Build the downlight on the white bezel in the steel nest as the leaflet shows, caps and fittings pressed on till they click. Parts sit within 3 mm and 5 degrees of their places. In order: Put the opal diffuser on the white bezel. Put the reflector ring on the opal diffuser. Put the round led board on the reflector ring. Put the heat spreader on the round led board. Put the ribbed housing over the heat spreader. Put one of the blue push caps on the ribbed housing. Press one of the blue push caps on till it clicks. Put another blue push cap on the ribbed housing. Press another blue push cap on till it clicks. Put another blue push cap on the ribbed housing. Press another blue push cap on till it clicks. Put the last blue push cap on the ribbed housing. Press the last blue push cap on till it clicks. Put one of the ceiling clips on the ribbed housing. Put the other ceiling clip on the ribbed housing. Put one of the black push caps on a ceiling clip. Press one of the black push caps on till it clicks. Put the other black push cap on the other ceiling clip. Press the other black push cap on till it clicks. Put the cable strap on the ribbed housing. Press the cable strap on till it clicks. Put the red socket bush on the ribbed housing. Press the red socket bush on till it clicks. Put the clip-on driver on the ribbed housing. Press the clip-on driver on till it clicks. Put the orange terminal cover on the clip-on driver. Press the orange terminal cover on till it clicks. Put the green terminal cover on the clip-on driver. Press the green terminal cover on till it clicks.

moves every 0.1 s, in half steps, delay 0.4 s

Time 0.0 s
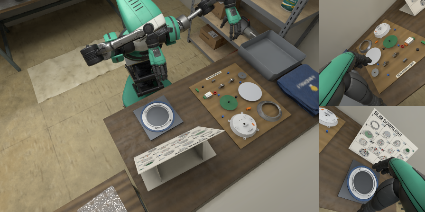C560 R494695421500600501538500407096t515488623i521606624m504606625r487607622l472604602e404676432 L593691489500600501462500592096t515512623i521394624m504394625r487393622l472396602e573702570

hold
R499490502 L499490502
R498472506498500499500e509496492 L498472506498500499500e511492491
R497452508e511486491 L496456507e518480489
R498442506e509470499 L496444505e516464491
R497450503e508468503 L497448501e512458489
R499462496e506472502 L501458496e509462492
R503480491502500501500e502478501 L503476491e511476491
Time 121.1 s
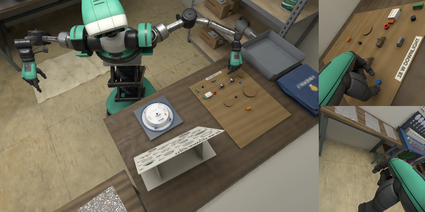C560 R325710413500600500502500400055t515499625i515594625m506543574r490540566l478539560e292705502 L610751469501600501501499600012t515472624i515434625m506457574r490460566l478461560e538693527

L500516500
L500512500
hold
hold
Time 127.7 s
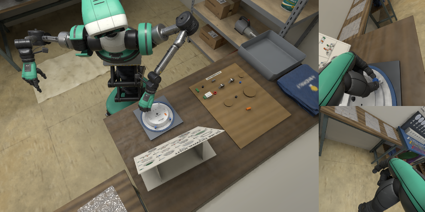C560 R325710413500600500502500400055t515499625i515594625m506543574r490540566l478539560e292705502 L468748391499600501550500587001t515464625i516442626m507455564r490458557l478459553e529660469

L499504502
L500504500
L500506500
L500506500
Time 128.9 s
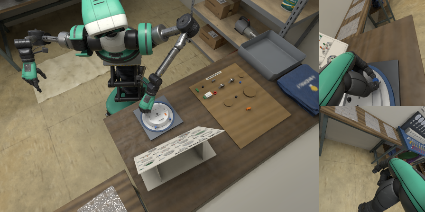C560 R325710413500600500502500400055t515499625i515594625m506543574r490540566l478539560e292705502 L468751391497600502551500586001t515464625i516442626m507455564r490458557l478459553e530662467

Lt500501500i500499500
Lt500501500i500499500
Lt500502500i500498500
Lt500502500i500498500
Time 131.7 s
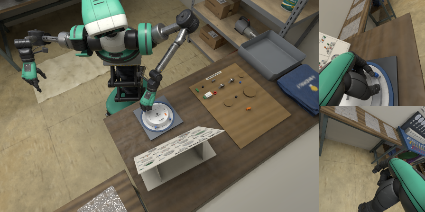C560 R325710413500600500502500400055t515499625i515594625m506543574r490540566l478539560e292705502 L470749394501600498551501586010t515471625i515436625m506456575r490460566l479461560e530659472

Li500498501
L502516505
L502502505i500497501
L507486504
L521466507
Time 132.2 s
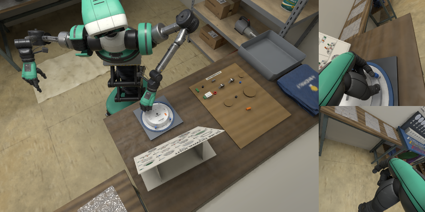C560 R325710413500600500502500400055t515499625i515594625m506543574r490540566l478539560e292705502 L470749394500600497551502586010t515471625i515437625m506456575r490460566l479461560e530659472

L540450514500498500500t500501499
L567456527500494500500e542542582
L590472535502490501500t500501500e535542594
L602486537502482501500e518526597
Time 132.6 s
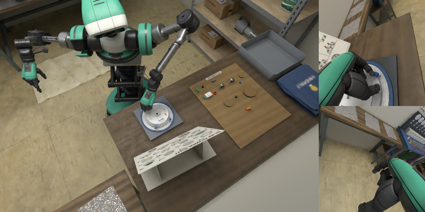C560 R325710412500600500502500400055t515499625i515594625m506543574r490540566l478539560e292705502 L472747395501600499550500586011t515471625i515434625m506456575r490460566l479461560e532661476

L606492536503476499500e496500592
L610496537501472498500e481484587
L610498537501470498500e474482578
L612498536501470498500e472486569
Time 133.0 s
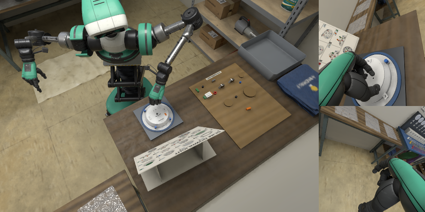C560 R325710413500600500502500400055t515499625i515594625m506543574r490540566l478539560e292705502 L489740401500600499543501590012t515472624i515434626m506456575r490460566l479461560e539669494

L612498536503470499500e473492561
L612496536503472499500e476494553
L612496536501472498500
L612496538501470498500
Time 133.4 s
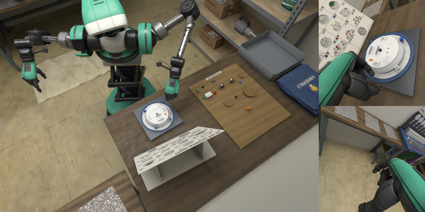C560 R325710413500600500502500400055t515499625i515594625m506543574r490540566l478539560e292705502 L511739408501600499525501597012t515472625i515434626m506456575r490460566l479461560e535666511

L612498538501470498500
L610498537501472498500
L610498536500472500500
L610496536500472500500
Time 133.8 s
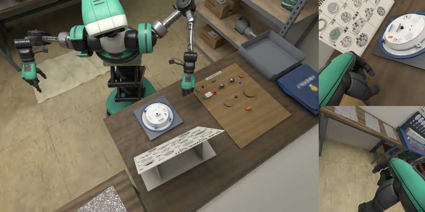C560 R325710413500600500502500400055t515499625i515594625m506543574r490540566l478539560e292705502 L534738416501600500504500600012t515472625i515434626m506456575r490460566l479461560e531666521

L610496536503470499500e497498503
L610496537503470499500e499494496
L610498537501472498500
L609498535501472498500
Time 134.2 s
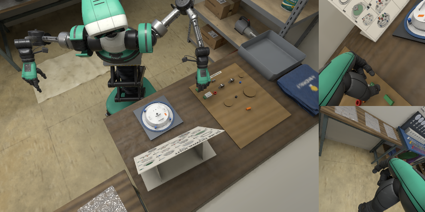C560 R325710413500600500502500400055t515499625i515594625m506543574r490540566l478539560e292705502 L557738424501600499484501599012t515472625i515434626m506456575r490460566l479461560e529668525

L610498536501472498500
L610496536501472498500
L610496537501472498500
L609498535501470498500e520510473
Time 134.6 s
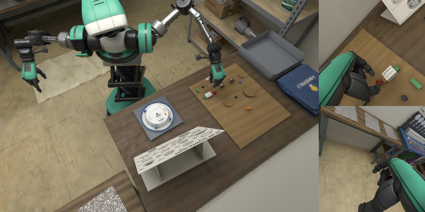C560 R325710413500600500502500400055t515499625i515594625m506543574r490540566l478539560e292705502 L579737431501600500464500593012t515472625i515434626m506456575r490460566l479461560e530669525

L609500535501470498500e522512467
L609506535501472498500e526520462
L605514534501472498500
L586536527501472498500
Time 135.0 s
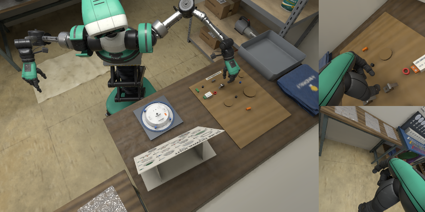C560 R325710413500600500502500400055t515499625i515594625m506543574r490540566l478539560e292705502 L602736439501600501446500584012t515472625i515434626m506456575r490460566l479461560e534672521

L562552521501472498500
L532558511501476498500
L511550504501482498500
L500532500
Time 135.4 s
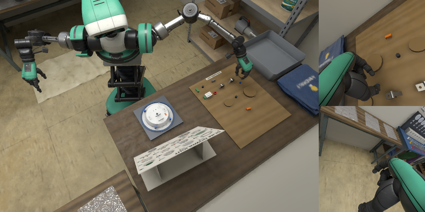C560 R325710413500600500502500400055t515499625i515594625m506543574r490540566l478539560e292705502 L623740446501600501430500572012t515472625i515434626m506456575r490460566l479461560e540678513

L498516499
L500506500
hold
hold
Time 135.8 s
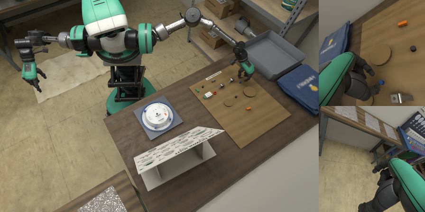C560 R325710413500600500502500400055t515499625i515594625m506543574r490540566l478539560e292705502 L627749447501600501422500562012t515472625i515434626m506456575r490460566l479461560e542680509

hold
L499506497
L499514497
L498522499
L498522499500498500500
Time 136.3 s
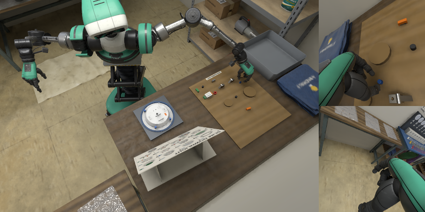C560 R325710413500600500502500400055t515499625i515594625m506543574r490540566l478539560e292705502 L627750447501600501422500562012t515472625i515434626m506456575r490460566l479461560e542680509

L498516499
L500510500
L500506500
hold
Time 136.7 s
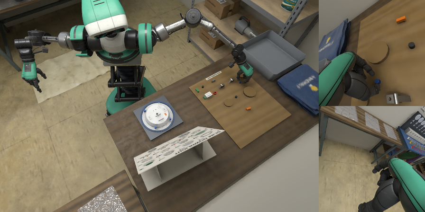C560 R325710413500600500502500400055t515499625i515594625m506543574r490540566l478539560e292705502 L627754447501600501422500562012t515472625i515434626m506456575r490460566l479461560e542681509

hold
Lt500496500i500503500
Lt500494500i500505500
Lt500494500i500505500
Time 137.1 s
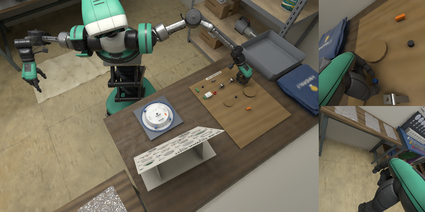C560 R325710413500600500502500400055t515499625i515594625m506543574r490540566l478539560e292705502 L627756447501600501421500562012t515472625i515434626m506456575r490460566l479461560e543682508

Lt500494500i500506500
Lt500495500i501506500
Lt500495500i501506500
Lt500497499i500503499m500500499
Lt501493497i501506497m500500497r500500497l500499498
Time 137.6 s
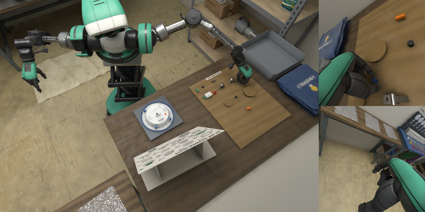C560 R325710413500600500502500400055t515499625i515594625m506543574r490540566l478539560e292705502 L627756447501600501421500562004t515466625i516439626m506456575r490460566l479461560e543682508

Li501506497l501500497
Lt500490498i501508498m500500497
Lt500491498m500500497r500500497l501500498
Li501509498m500500497l500500498
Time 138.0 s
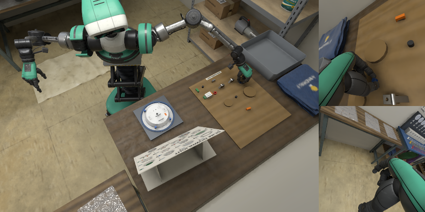C560 R325710413500600500502500400055t515499625i515594625m506543574r490540566l478539560e292705502 L627756447501600501421500562001t515465625i516442626m506456574r490460566l479461559e543682508

Lm500500497r500500497l500500498
L500496500t501491497m500500497r500500497l500500498
L500484500m500500497l500499498
L499468502m500500497r500499498
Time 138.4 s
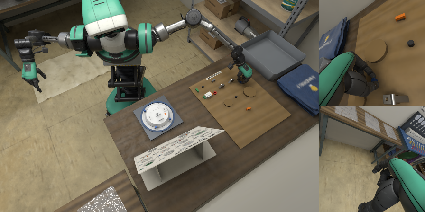C560 R325710413500600500502500400055t515499625i515594625m506543574r490540566l478539560e292705502 L627756447501600501421500562000t515463625i516442626m506456570r490460562l479461556e543682508

L492448499
L479434493t502491497m500500498l500499499
L446436484500498500500r499499499e468436512
L415448475499496502500e454416510
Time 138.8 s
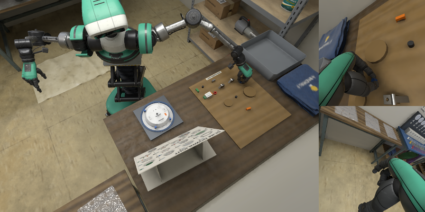C560 R325710413500600500502500400055t515499625i515594625m506543574r490540566l478539560e292705502 L627754447501600501421500562000t515463625i516442626m506456567r491460559l479460554e542680509

L388466468499494502500e445406500
L378484462499492502500
L372494460499490502500e436416476
L372498460499490502500e444438485
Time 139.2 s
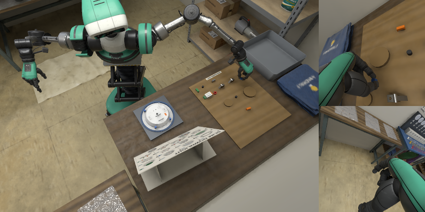C560 R325709413500600500502500400055t515499625i515594625m506543574r490540566l478539560e292705502 L619742445502600501421501561000t515463625i516442626m506456565r490459558l478459553e536668511

L370498460499490502500e457460502
L372496460499490502500e476484519
L372496460499490502500e497508533
L373498459501490503500e521532537
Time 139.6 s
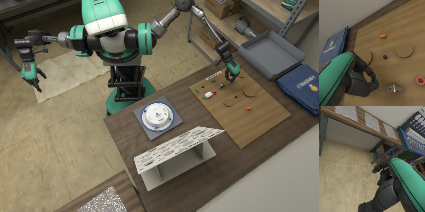C560 R325710413500600500502500400055t515499625i515594625m506543574r490540566l478539560e292705502 L594738437502600501417501556000t516463625i516442626m506456565r490458558l478459552e523651508

L373498459501490503500e543552529
L373496457499492502500e561568512
L373494459500492500500e561562483
L373494459500490500500
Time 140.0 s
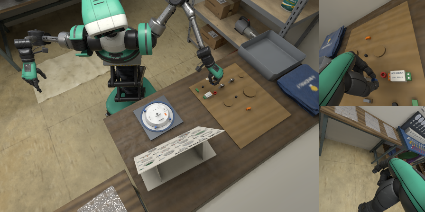C560 R325710413500600500502500400055t515499625i515594625m506543574r490540566l478539560e292705502 L568738429502600501414501550000t516463625i516442626m506456565r490458558l478459552e521651513

L373496459501490503500
L373496459501490503500e534518402
L376498462501490503500e520508386
L380498461501490503500e493486379
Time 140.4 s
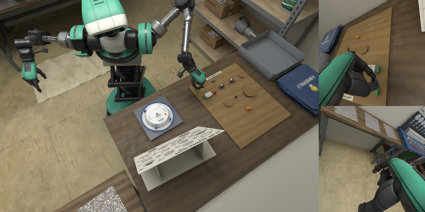C560 R325710413500600500502500400055t515499625i515594625m506543574r490540566l478539560e292705502 L542737421502600500410502544000t516463625i516442626m506456565r490458558l478459552e532661510

L383500460499490502500e459462378
L382506462499490502500e442458379
L395520466499490502500e452484386
L419538472501490504500e469514399
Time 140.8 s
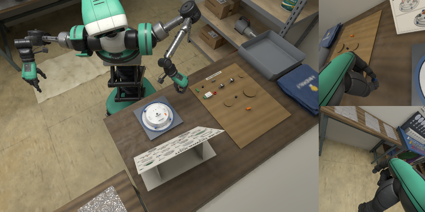C560 R325710413500600500502500400055t515499625i515594625m506543574r490540566l478539560e292705502 L516737412502600500407502537000t516463625i516442626m506456565r490458558l478459552e535662488

L453550484501492504500e490534425
L482546492501494504500e505538453
L497532497e510530478
L500516500499498502500e507516492
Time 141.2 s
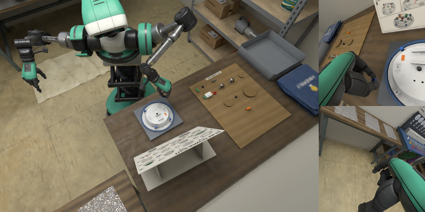C560 R325710413500600500502500400055t515499625i515594625m506543574r490540566l478539560e292705502 L493740405503600500405503531000t516463625i516442626m506456565r490458558l478459552e524657464

L500506500e503506497
Lt500492498i501510497r500499499
hold
hold
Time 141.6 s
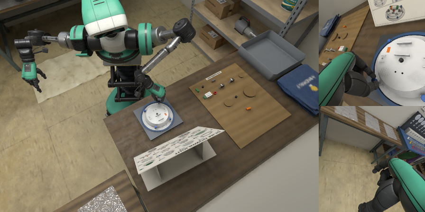C560 R325710413500600500502500400055t515499625i515594625m506543574r490540566l478539560e292705502 L489748403501600500404501528000t516463625i516442626m506456565r490458558l478459552e525663457

L500500500
L499504502497500501500
L499506502
L499506502
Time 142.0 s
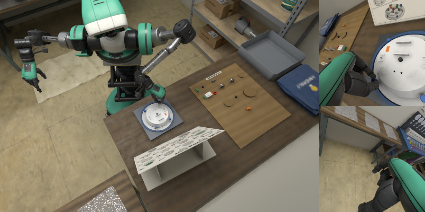C560 R325710413500600500502500400055t515499625i515594625m506543574r490540566l478539560e292705502 L489748403501600500404501527000t515464625i516443626m506456565r490458557l478459552e525663457

L499506502
L500506500
L500506500
L500504500
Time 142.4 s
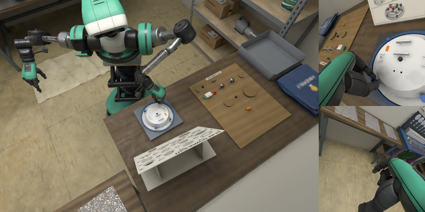C560 R325710413500600500502500400055t515499625i515594625m506543574r490540566l478539560e292705502 L489749404500600499404500527000t515464625i516443626m506456565r490457557l478459552e525663457

L499504502
L500504500
L500504500
hold
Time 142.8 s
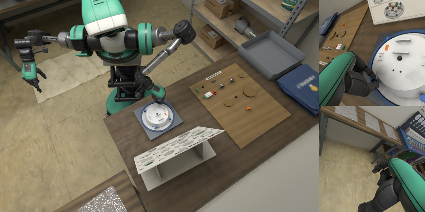C560 R325710413500600500502500400055t515499625i515594625m506543574r490540566l478539560e292705502 L489751404500600499404500527000t515464625i516443626m506456565r490457557l478459552e525663457

Lt502491497i501508497
hold
hold
Lt501495499i501505499
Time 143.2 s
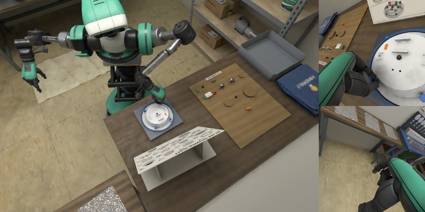C560 R325710413500600500502500400055t515499625i515594625m506543574r490540566l478539560e292705502 L489751404500600499404500527000t515464625i516443626m506456565r490457557l478459552e525664456

L500500500t499500500i500501500
Lt499501500i500499500
Lt500501500i500499500
Lt500502500i500498500
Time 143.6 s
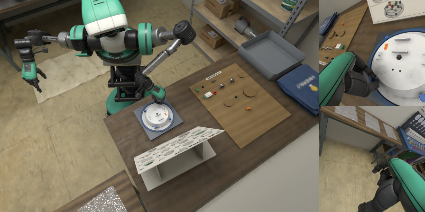C560 R325710413500600500502500400055t515499625i515594625m506543574r490540566l478539560e292705502 L489752404500600499404500527000t516464625i516443626m506456565r490457557l478459552e525664456

Lt500502500i499497500
Lt500507499i499493499m500500502r500501502l500500502
Lt500505499m500499504r500501504l500500503
Li500496500m500501504l500500503
